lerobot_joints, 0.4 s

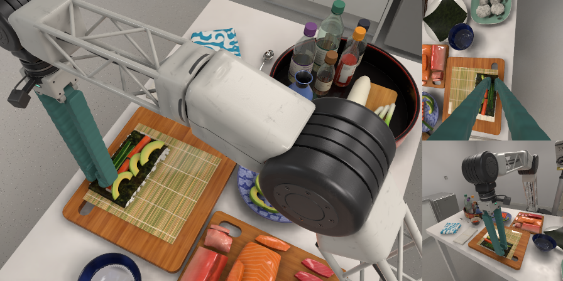R joints -40 32 63 4 94 88, 702 575 63, -17 -6 -98, 73 67 -16, 13. Torso joints 151. Camera 184 472 904, 52 -16 -84, -31 -95 0
{"j1.pos": -40.1, "j2.pos": 31.9, "j3.pos": 63.4, "j4.pos": 3.6, "j5.pos": 94.2, "j6.pos": 88.0, "grip.pos": 7, "t1.pos": 151.4}

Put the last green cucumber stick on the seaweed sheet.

{"j1.pos": -39.5, "j2.pos": 31.0, "j3.pos": 62.8, "j4.pos": 3.7, "j5.pos": 95.5, "j6.pos": 88.0, "grip.pos": 9, "t1.pos": 151.6}
